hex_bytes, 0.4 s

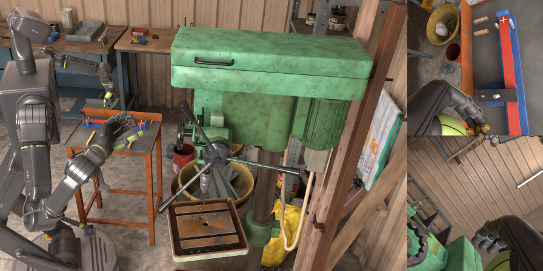R -181 626 1005, 84 -27 46, -44 12 89, 60, tips 15 9 124, 21 84 125, 4 84 125, -12 85 122, -27 87 109. L -491 1032 1878, -45 89 -12, -75 -44 -49, 8, tips 15 -33 124, 23 -54 125, 6 -57 125, -10 -43 56, -22 -41 51. Base. Camera 1864, 2 54 84, 100 -4 0

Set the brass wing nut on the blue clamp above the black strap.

8007FC7FC8008008006098008008008008008008008008008008008008008008009317207F7B029E72DCFFF800800800800800800800800800800800800800800800800800800
